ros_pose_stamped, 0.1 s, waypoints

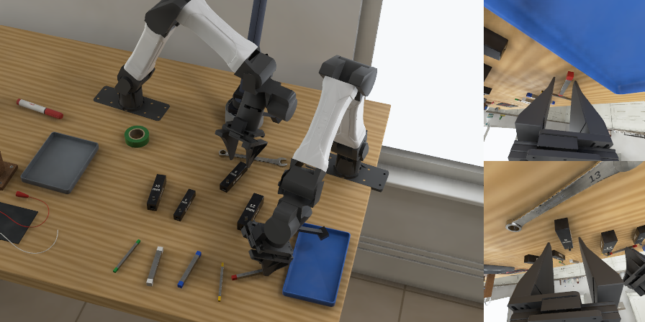R 174 62 42, 55 -10 -83, 17 98 -1, 45. L 427 228 14, 32 -42 -85, 78 62 -2, 30. Camera 1437 558 1444, -65 -25 -72, -38 92 2
right_pose: {position: {x: 0.1736, y: 0.0623, z: 0.0418}, orientation: {x: 0.082, y: 0.953, z: -0.028, w: 0.290}}
right_gripper: {position: 0.0450}
left_pose: {position: {x: 0.4270, y: 0.2283, z: 0.0139}, orientation: {x: 0.414, y: 0.868, z: -0.127, w: 0.242}}
left_gripper: {position: 0.0300}

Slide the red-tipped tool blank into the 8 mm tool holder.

right_pose: {position: {x: 0.1796, y: 0.0602, z: 0.0201}, orientation: {x: 0.078, y: 0.954, z: -0.025, w: 0.290}}
right_gripper: {position: 0.0451}
left_pose: {position: {x: 0.4268, y: 0.2284, z: 0.0138}, orientation: {x: 0.419, y: 0.867, z: -0.128, w: 0.238}}
left_gripper: {position: 0.0303}
